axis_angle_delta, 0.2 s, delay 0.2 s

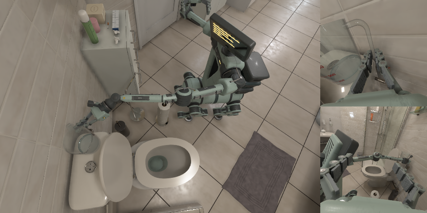R 319 -83 1039, 8 99 -7, 100 -8 -4, 116. L 950 438 797, 81 53 -24, 54 -84 -1, 9. Camera 575 661 1518, -6 -41 -91, -100 7 3

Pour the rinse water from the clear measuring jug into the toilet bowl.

right position: 0.0 0.0 0.0
left position: -0.7 -1.5 2.3; rotation: -0.81 -0.43 -0.39 0.4; gripper: 0.0
